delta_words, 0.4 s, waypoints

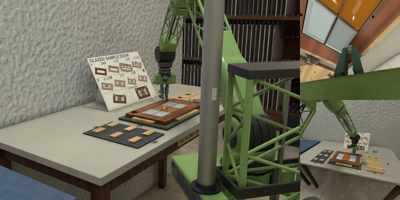R 77 459 1800, 0 100 0, -97 0 -26, 12. Base. Camera 497, 0 25 97, 100 0 0

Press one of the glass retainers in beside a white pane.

R left 1 down 1 near 1 ccw 1 close 12 B500500500
